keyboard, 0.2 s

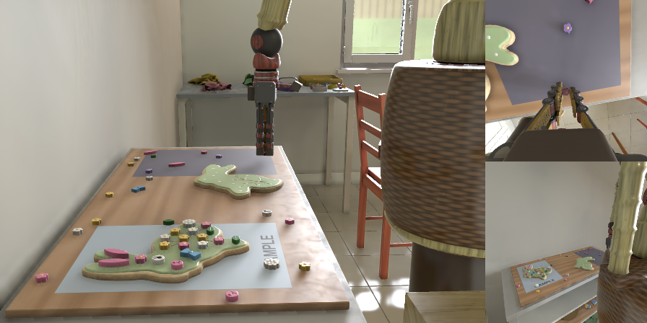R 59 306 1322, -1 100 1, 12 -1 99, 15. Base. Camera 353, 0 25 97, 100 1 0

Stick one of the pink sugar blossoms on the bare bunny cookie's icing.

> a3 r10 s11 x6
